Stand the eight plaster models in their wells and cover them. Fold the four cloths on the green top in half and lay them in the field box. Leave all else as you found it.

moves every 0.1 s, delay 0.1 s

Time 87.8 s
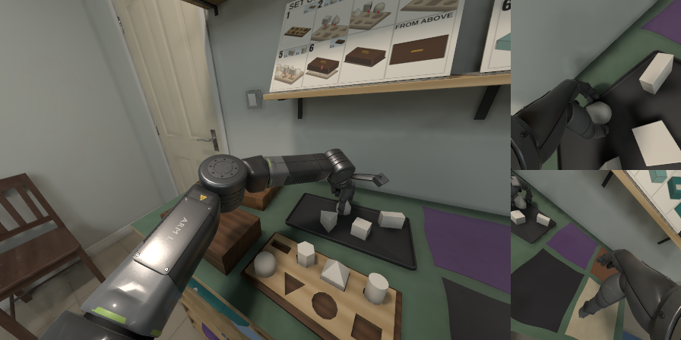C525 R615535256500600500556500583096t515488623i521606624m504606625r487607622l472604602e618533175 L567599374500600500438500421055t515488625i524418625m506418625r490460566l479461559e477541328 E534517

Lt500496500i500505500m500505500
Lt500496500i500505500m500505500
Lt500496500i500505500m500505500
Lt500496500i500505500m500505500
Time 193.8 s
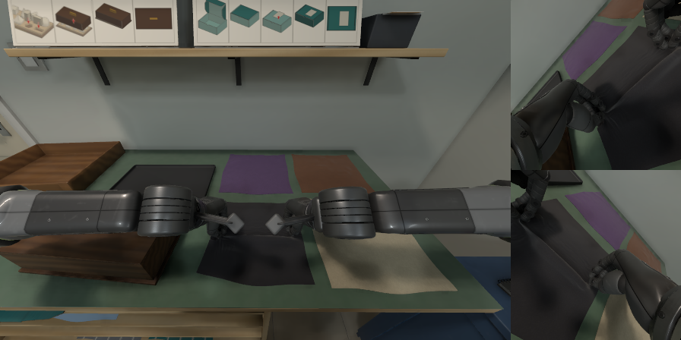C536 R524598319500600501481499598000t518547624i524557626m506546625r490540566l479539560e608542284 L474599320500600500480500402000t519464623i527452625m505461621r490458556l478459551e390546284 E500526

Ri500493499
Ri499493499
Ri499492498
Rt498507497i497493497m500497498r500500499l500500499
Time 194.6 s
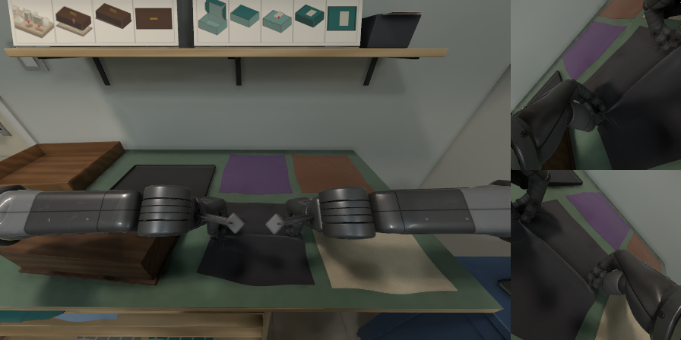C536 R524598319500600501480499598000t517548624i522555627m506543623r490540563l479539557e608542284 L474598320500600500480500402000t519464623i527451625m505462621r490457556l478458551e390546284 E500526

R501499500t500511494i501491496m500502499l500500499 L500499499t498486494i495504498m501493501r500501502l500501501
R501495500t499486500i503509499m501517502r500500502l500500502 L500498499t497506500i498486502m502478504r500502507l501502506
R500492499t498470501i502522499m501533503l500500504 L500497499t496521501i499472501m501460506r500502506l501502505
R500490499t499471503i501520500m501529504 L500496499t496526502i499473500m501465505l501501507
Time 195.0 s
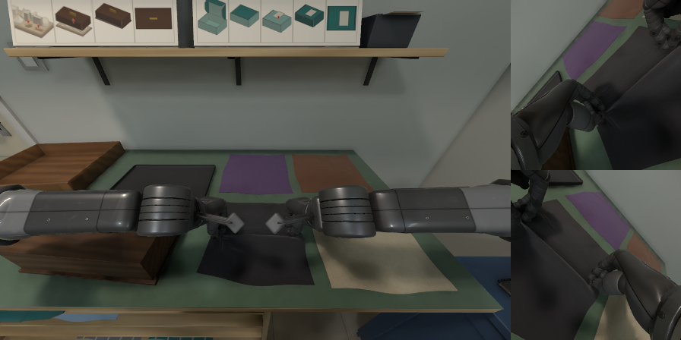C536 R524596318500600500480500598000t518546622i523558626m506549623r490540563l479539557e607541283 L474598319500600500480500402000t519463622i525445626m506451622r490459560l478460554e390546283 E500526

R500491499t498475501i500517500m500520501r500500502 Li498477498m499476500r500500502
R500493499m499510500 L500498499t499508500i498491499m499491499r500500502
R499495497m499505499 Lt500501500i499498500m500497500r500500502
R499497495t500498500 L500498500r500500502
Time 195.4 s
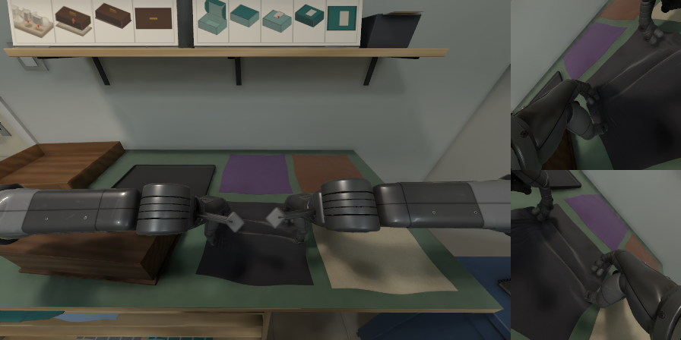C536 R524593318500600500480500598048t515515624i524579626m506578626r490540566l479539560e608540283 L474597319500600500480500402052t515487624i523419625m506420625r490460563l479461559e390545284 E500526

R499498496 L500496500m500501500r500500502
L500493499m500501500
L500493499
L500494499
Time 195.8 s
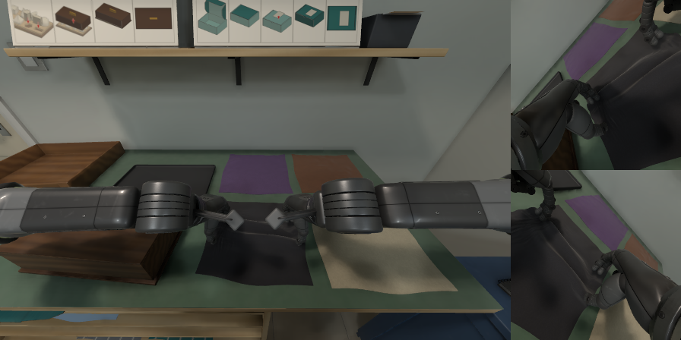C536 R524593317500600500480500598050t515514625i524579626m506579625r490540566l479539560e608540283 L474596319500600500480500402050t515486624i523421626m506420625r490460565l479461559e390544283 E500526

L500495499
L500495500
L500496500
L500496500
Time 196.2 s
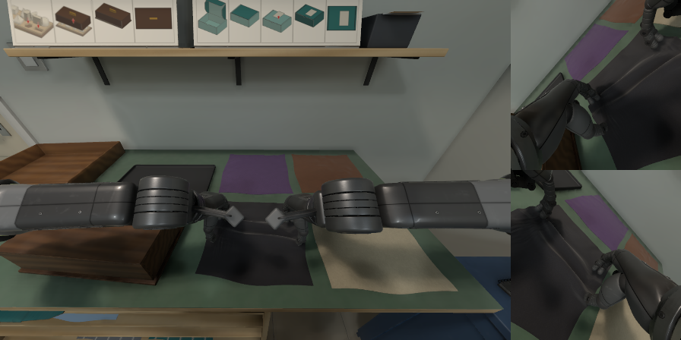C536 R524593317500600500480500598050t515514625i524579626m506579625r490540566l479539560e608540283 L474594320500600500480500402050t515486624i523421626m506421625r490460566l479461559e390544283 E500526

L500496500
hold
L500498499
hold
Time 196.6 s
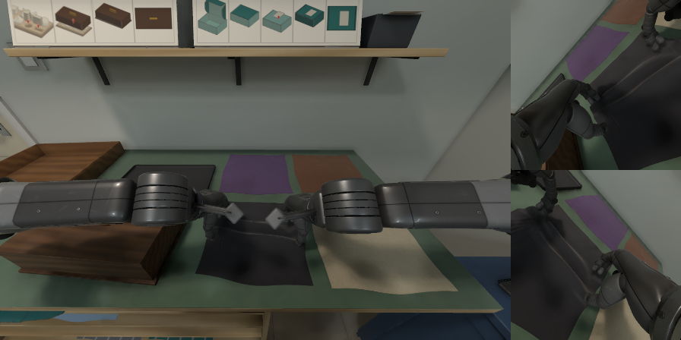C536 R524593317500600500480500598050t515514625i524579626m506579625r490540566l479539560e607540283 L474593320500600500480500402050t515486624i523421626m506421625r490460566l479461559e390543283 E500526

hold
hold
Rt500495500i500505500m500506500 Lt500506500i501495500m500494500
Rt500489500i500511500m500511500 Lt500511500i501489500m500489500
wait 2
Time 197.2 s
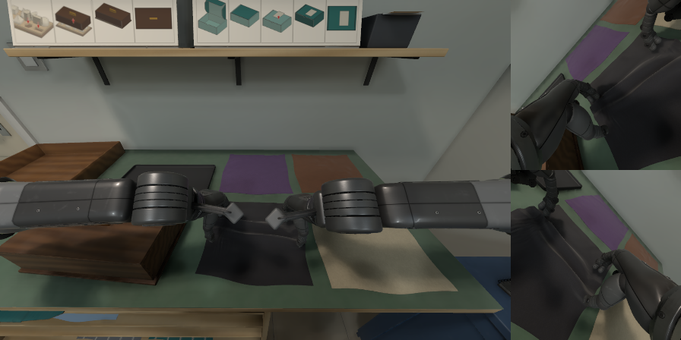C536 R524593317500600500480500598067t515506625i524589626m506588625r490540566l479539560e607540283 L474593320500600500480500402068t515494625i524412626m506412625r490460566l479461559e390543283 E500526

hold
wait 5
R500500499 L501500499
R500501499 L501502499
R500503499 L500504500
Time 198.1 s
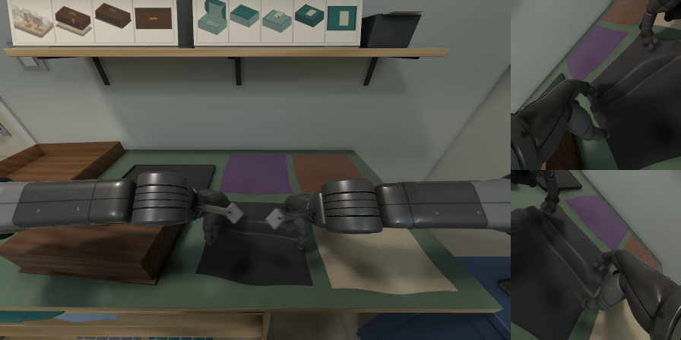C536 R524593317500600500480500598072t515503625i524590626m506590625r490540566l479539560e608540283 L474593320500600500480500402072t515497624i524410626m506410625r490460566l479461559e390544283 E500526

R499505499 L500505500
R499505499 L500505500
R499505499 L501505500
R499505499 L501505500
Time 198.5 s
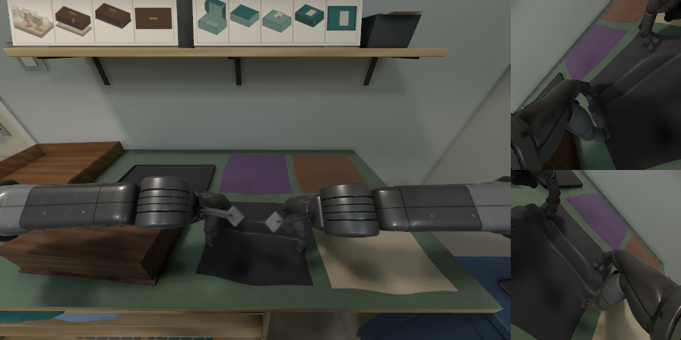C536 R523596317500600500480500598072t515503625i524590626m506590625r490540566l479539560e607541284 L474596320500600500480500402072t515497624i524410626m506410625r490460566l479461559e391545284 E500526

R499504499 L500504500
R499502499 L500502500
hold
L500500499
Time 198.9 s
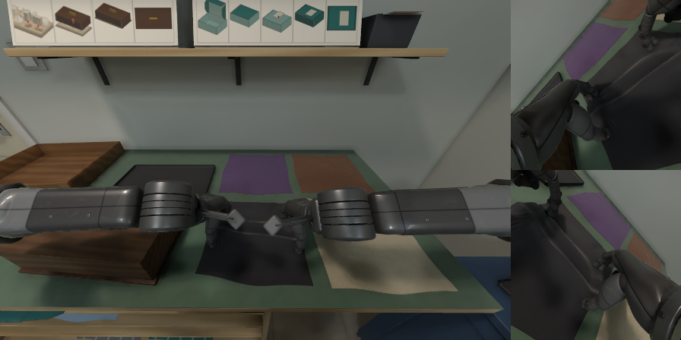C536 R523597317500600500480500598072t515503625i524590626m506590625r490540566l479539560e607542284 L474597321500600500480500402072t515497624i524410626m506410625r490460566l479461559e391546284 E500526

hold
hold
R500500499
R500501499 L500501499
R500502499 L500502499
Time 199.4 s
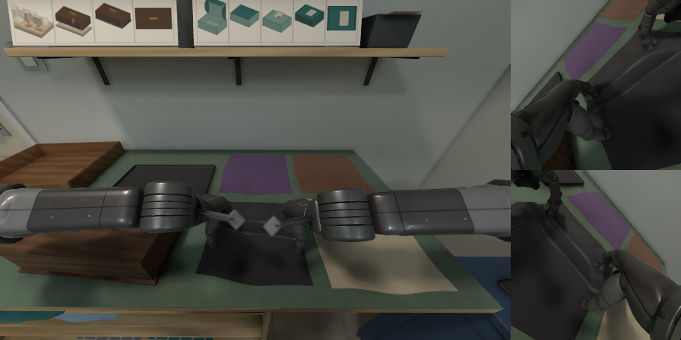C536 R523598317500600500480500598072t515503625i524590626m506590625r490540566l479539560e607542284 L474598321500600500480500402072t515497624i524410626m506410625r490460566l479461559e391546284 E500526

R500503499499500500500 L500503499
L500502499
Rm501501501 L500503499
hold
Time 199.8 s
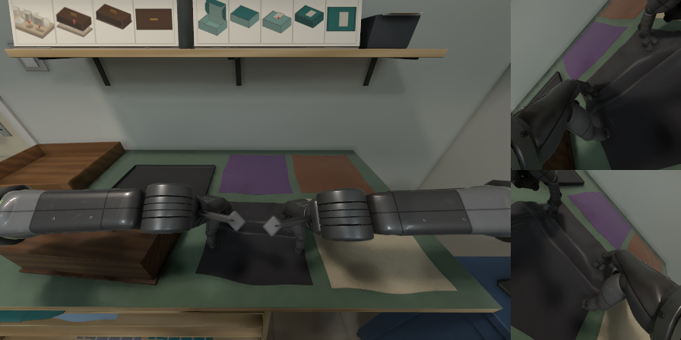C536 R523598318500600500481500598072t515503624i524590626m506590625r490540566l479539560e607543285 L474599321500600500480500402072t515497624i524410626m506410625r490460566l479461559e391547285 E500526

Rm501501501
Ri500500499 L500502499
Rm501502501
hold
Rt501501500
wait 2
R500502499t500495500i500505501m500509501 Lt501506500i500494500m500493500
Rt500488499i500511500m500516500 Lt501513499i500489500m501485500
Rt501481497i500514499m500524499 Lt501519497i499489500m501478500
